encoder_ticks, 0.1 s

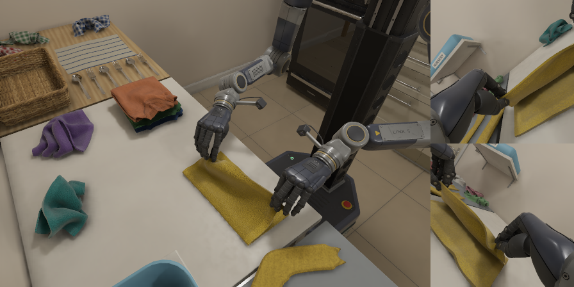R joints 17 12 -35 87 43 -27 -37, 572 0 841, 50 35 -79, 65 46 61, 0, tips 13 43 124, 22 50 125, 1 51 126, -12 47 122, -27 49 109. L joints 91 33 -118 105 -38 -37 68, 531 217 845, 61 7 -79, -79 0 -61, 0, tips 17 -42 124, 22 -52 126, 6 -52 126, -13 -47 121, -28 -49 109. Torso joints 558. Base. Camera 853 434 1415, -39 -58 -71, -83 56 0
2237,2190,1645,3036,2533,1736,1630,0,13,43,124,22,50,125,1,51,126,-12,47,122,-27,49,109,3079,2420,702,3247,1615,1628,2824,0,17,-42,124,22,-52,126,6,-52,126,-13,-47,121,-28,-49,109,558,0,0,2048

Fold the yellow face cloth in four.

2241,2186,1643,3032,2550,1744,1614,0,22,86,97,17,24,111,5,38,118,-12,47,122,-27,49,109,3088,2419,692,3244,1602,1632,2833,0,22,-85,97,18,-23,111,5,-39,119,-13,-47,121,-28,-49,109,558,0,0,2048
